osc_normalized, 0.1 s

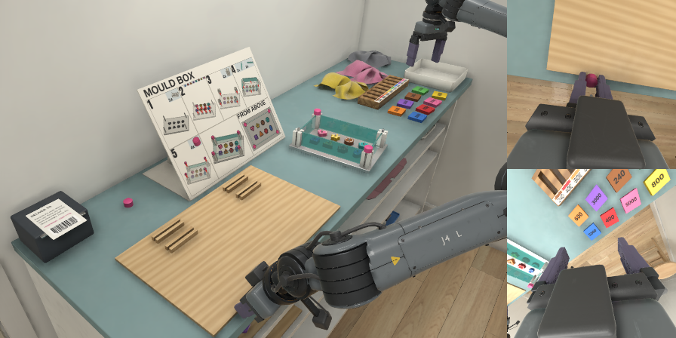R 619 -169 197, 0 0 -100, 0 -100 0, 94. L 61 670 20, 47 26 -84, 49 -87 0, 22. Base. Camera -388 844 655, 76 -31 -57, -37 -93 1

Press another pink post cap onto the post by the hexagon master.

[0.000, 0.000, 0.000, 0.000, 0.000, 0.000, -1.00, 0.000, 0.000, 0.000, 0.000, 0.000, 0.000, 1.00, 0.000, 0.000, 0.000]
